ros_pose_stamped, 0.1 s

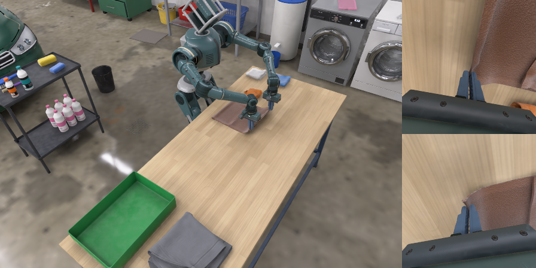R 539 -197 59, 8 0 -100, -100 5 -8, 4. L 554 43 59, 6 -1 -100, -100 5 -6, 4. Base. Camera 1149 -1467 1350, -45 56 -69, 80 59 -4
right_pose: {position: {x: 0.5389, y: -0.1973, z: 0.0589}, orientation: {x: -0.688, y: 0.725, z: -0.026, w: 0.027}}
right_gripper: {position: 0.0045}
left_pose: {position: {x: 0.5543, y: 0.0427, z: 0.0585}, orientation: {x: -0.688, y: 0.725, z: -0.025, w: 0.018}}
left_gripper: {position: 0.0042}
base: {forward: 0.0000, left: 0.0000, turn_left: 0.000}

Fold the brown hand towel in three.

right_pose: {position: {x: 0.5269, y: -0.1975, z: 0.0796}, orientation: {x: -0.687, y: 0.724, z: -0.049, w: 0.051}}
right_gripper: {position: 0.0000}
left_pose: {position: {x: 0.5418, y: 0.0438, z: 0.0790}, orientation: {x: -0.687, y: 0.724, z: -0.049, w: 0.044}}
left_gripper: {position: 0.0000}
base: {forward: -0.0001, left: 0.0002, turn_left: 0.000}
